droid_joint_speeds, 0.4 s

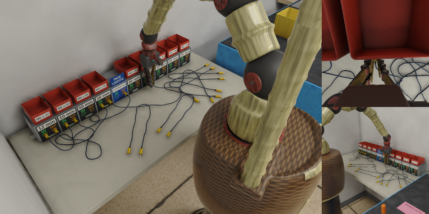R joints 24 46 33 67 1 34 -12, 636 -272 52, 1 0 -100, -23 -97 0, 11. Torso joints 422. Base. Camera -44 602 883, 43 -60 -68, -82 -57 -2

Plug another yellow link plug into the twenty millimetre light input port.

[-0.01, 0.03, -0.03, -0.04, -0.01, 0.07, 0.00, 1.00, 0.000, 0.000, 0.000, 0.000]
